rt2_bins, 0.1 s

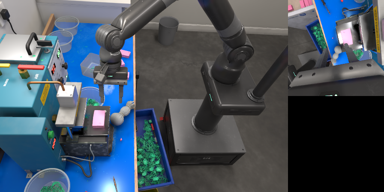R 642 331 248, 0 31 -95, 100 -1 0, 54. Camera 591 801 856, -9 -62 -78, -100 4 8

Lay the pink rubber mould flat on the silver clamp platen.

0 136 128 119 128 128 128 130
